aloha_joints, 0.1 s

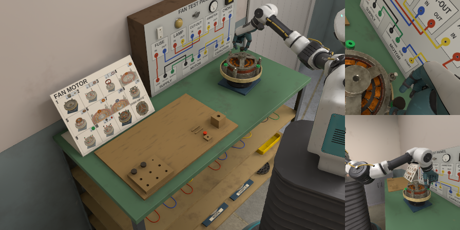R joints 38 56 65 65 -78 -30, 503 -609 156, 1 2 -100, 99 17 1, 18, tips 17 23 124, 15 68 125, 6 44 74, -10 40 66, -21 39 60. Torso joints 344. Base. Camera 94 905 1098, 36 -65 -67, -89 -45 -4
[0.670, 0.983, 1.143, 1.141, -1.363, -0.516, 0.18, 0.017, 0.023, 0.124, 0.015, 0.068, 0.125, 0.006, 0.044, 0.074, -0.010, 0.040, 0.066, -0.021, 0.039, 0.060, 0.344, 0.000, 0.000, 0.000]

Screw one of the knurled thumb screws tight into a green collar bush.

[0.706, 0.986, 1.143, 1.128, -1.392, -0.515, 0.11, 0.007, 0.031, 0.122, 0.015, 0.068, 0.125, 0.006, 0.044, 0.074, -0.010, 0.040, 0.066, -0.021, 0.039, 0.060, 0.345, 0.000, 0.000, 0.000]
